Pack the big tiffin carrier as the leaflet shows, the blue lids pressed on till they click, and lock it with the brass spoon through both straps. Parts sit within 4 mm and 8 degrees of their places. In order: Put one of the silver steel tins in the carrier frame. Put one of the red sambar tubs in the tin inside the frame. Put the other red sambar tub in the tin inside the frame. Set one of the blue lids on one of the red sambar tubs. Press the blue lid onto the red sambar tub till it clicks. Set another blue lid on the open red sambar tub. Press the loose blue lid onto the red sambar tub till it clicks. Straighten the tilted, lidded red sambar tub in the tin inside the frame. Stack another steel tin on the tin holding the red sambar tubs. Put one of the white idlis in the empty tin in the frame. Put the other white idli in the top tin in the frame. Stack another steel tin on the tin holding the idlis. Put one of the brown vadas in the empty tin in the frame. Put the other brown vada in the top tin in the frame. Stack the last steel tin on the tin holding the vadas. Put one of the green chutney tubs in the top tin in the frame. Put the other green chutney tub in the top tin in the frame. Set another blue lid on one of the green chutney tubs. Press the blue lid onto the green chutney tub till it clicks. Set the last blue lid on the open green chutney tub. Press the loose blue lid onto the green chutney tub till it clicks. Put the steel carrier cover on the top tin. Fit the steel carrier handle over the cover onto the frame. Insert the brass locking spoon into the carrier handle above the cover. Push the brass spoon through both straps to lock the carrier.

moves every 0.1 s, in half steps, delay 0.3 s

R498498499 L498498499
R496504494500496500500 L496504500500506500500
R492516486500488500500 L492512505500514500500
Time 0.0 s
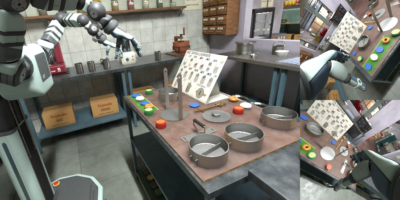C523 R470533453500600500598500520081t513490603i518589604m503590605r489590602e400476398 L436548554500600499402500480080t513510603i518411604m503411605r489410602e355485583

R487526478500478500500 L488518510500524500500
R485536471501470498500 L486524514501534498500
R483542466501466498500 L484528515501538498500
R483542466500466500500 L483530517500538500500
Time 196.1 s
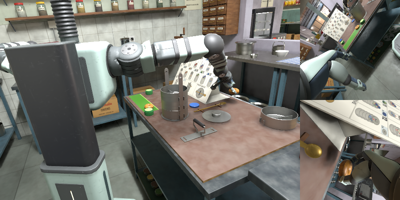C523 R607601503561579492513500599033t513507605i512568605m506537553r492536547e551529425 L362576531503600500403503476080t513510603i520411604m505411605r492466556e307517468

R421430500498496499500
R420434519
R422440532500498500500
R421446545500496500500
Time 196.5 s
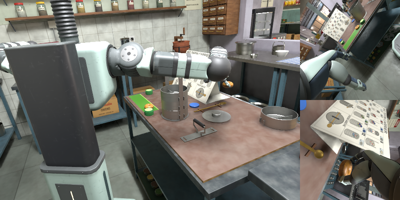C523 R593588497561579495509500600033t513507605i512568605m506537553r492536547e549544407 L363576531502600500403502476080t513510603i520411604m505411605r492466556e307517468

R423452552499496502500
R423456557497496501500
R422460558
R421464558500496500500
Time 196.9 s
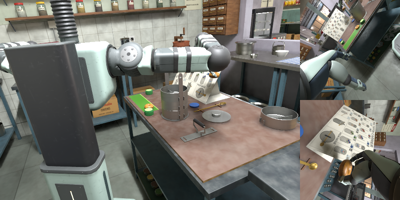C523 R576574504562579497506499600033t513507605i512568605m506537553r492536547e551534414 L362576531502600500403502476080t513510603i520411604m505411605r492466556e307517468

R419466557
R417470556501496503500
R416472554501494503500
R426480545
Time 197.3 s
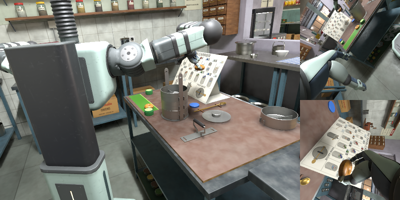C523 R562567515562578497504501600033t513507605i512568605m506537553r492536547e548513431 L362576531502600500403502476080t513510603i520411604m505411605r492466556e307517468

R440486535500498500500
R463492520500498500500
R487496506
R501498498t500516498r500501499
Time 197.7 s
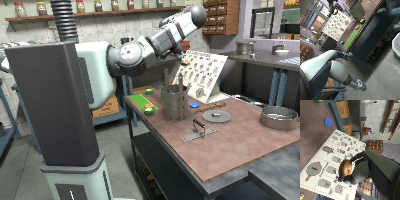C523 R544561528561579500500500600033t513507605i512568605m506537553r492536547e539500447 L362576531502600500403502476080t513510603i520411604m505411605r492466556e307517468

hold
hold
hold
hold
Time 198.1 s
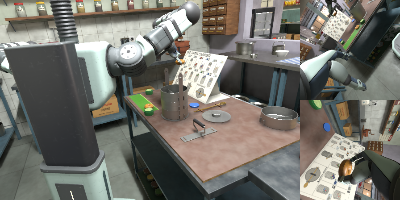C523 R537560532561579500499500600033t513507605i512568605m506537553r492536547e535498451 L362576531503600500403503476080t513510603i520411604m505411605r492466556e307517468

R501498498
hold
hold
hold
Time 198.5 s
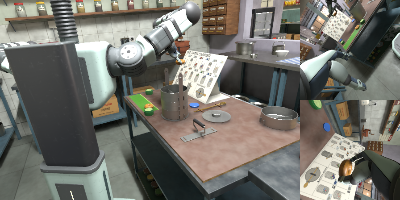C523 R537560532561579500499500600033t512507604i512568605m506537553r492536546e535498451 L362576531503600500403503476080t513510603i520411604m505411605r492466556e307517468

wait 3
B499499500
B492496500
B481490500
R504496491 B470483501
B461477501
B453472501
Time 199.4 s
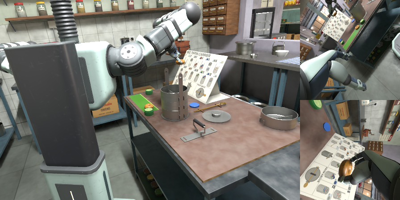C523 R537560531562579500499501600033t512507604i512568605m506537553r492536546e536498450 L362577530503600500403503476080t513510603i520411604m505411605r492466556e307517467

B449470500
B447469501
B448470501
B451471501
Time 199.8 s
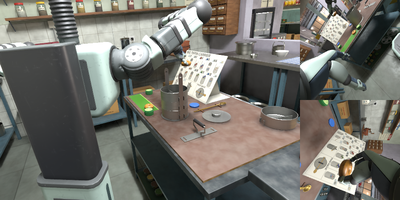C523 R543559516561579500499500600033t512507604i512568605m506537553r492536546e543498432 L368576515503600500403503476080t513510603i520411604m505411605r492466556e314517448

B456475500
B465480500
B475485501
B486492501
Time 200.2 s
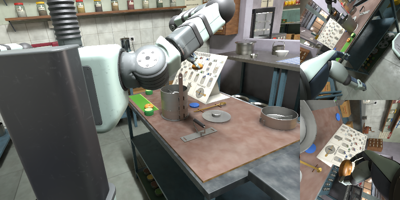C523 R554560489561579500499500600033t512507604i512568605m506537553r492536546e552498408 L379576487503600501403503476080t513510603i520411604m505411605r492466556e324517424

hold
hold
hold
hold
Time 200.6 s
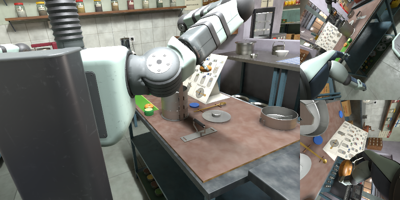C523 R559559476561579501499500600033t512507604i512568605m506537553r492536546e557498396 L384576474502600501403502476080t513510603i520411604m505411605r492466556e329517412

hold
hold
hold
hold
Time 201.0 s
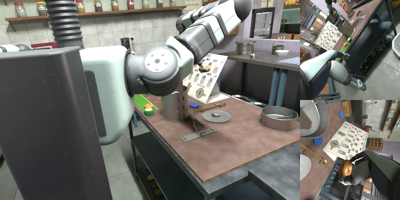C523 R558560477561579500499501600033t512507604i512568605m506537553r492536546e557498396 L383577475503600500403503476080t513510603i520411604m505411605r492466556e329517411

hold
hold
hold
hold
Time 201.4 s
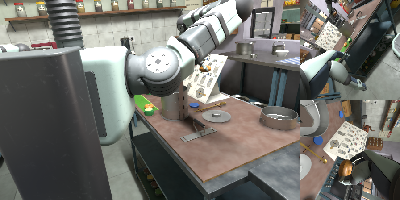C523 R558560477561579500499500600033t512507604i512568605m506537553r492536546e557498396 L384576475503600500403503476080t513510603i520411604m505411605r492466556e329517411

hold
hold
hold
hold
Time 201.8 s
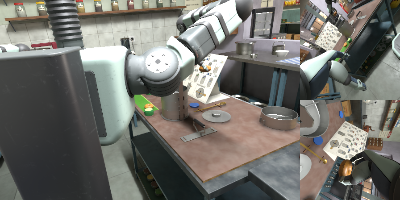C523 R558560477561579500499500600033t512507604i512568605m506537553r492536546e557498396 L384576475503600500403503476080t513510603i520411604m505411605r492466556e329517411

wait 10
Rt502515499
hold
hold
hold
hold
hold
hold
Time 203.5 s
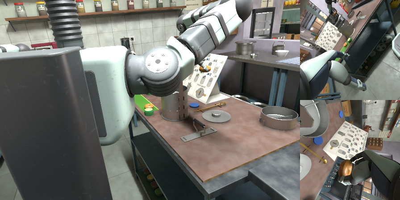C523 R558560477561579500499500600033t513507605i512568605m506537553r492536546e557498396 L384576475503600500403503476080t513510603i520411604m505411605r492466556e329517411

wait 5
Rt500516498
hold
hold
hold
R478510507
R451524518500498500500
R426536526500496500500
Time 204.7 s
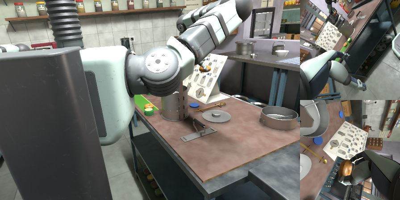C523 R558560477561579500499500600033t512507604i512568605m506537553r492536546e557498396 L384576475503600500403503476080t513510603i520411604m505411605r492466556e329517411

R412544529500494500500
R406548522500494500500
R408548512502496501500e440514567
R422542503502496501500e445512554
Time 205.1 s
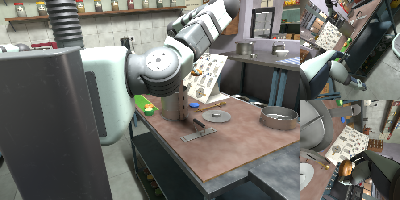C523 R549565480561579501497500600033t512507604i512568605m506537553r492536546e551497404 L384576475502600500403502476080t513510603i520411604m505411605r492466556e329517411

R446534497500496500500e449500539
R479524499e469498520
R503516503
R509508504
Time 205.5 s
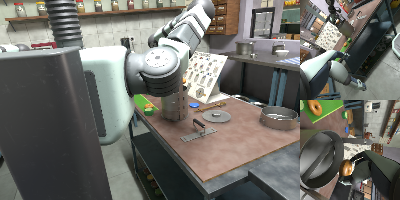C523 R528576484561579504493500600033t512507604i512568605m506537553r492536546e538498418 L383577475503600500403503476080t513510603i520411604m505411605r492466556e328517411

hold
hold
hold
R501498496
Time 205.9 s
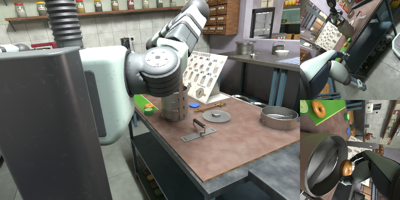C523 R527579485561579504493500600033t512507604i512568605m506537553r492536546e535498420 L384576475503600500403503476080t513510603i520411604m505411605r492466556e328517411

hold
hold
hold
hold
hold
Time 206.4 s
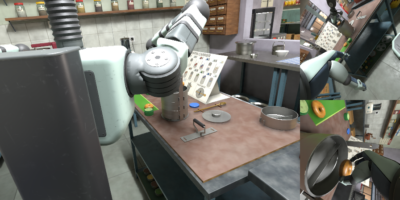C523 R527579485561579504493500600033t512507604i512568605m506537553r492536546e535498420 L383577475503600500403503476080t513510603i520411604m505411605r492466556e328517411

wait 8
R503516499500498500500
R503532499502496501500
R503540499
R503540499499498502500
R503536497
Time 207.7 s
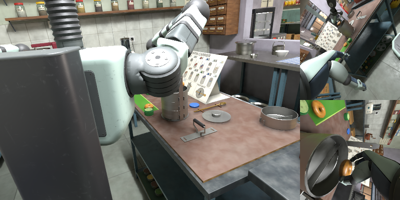C523 R527580485561579505492500600033t512507604i512568605m506537553r492536546e535499420 L383576475503600500403503476080t513510603i520411604m505411605r492466556e328517411

R501530496
R501518498
hold
R501500496
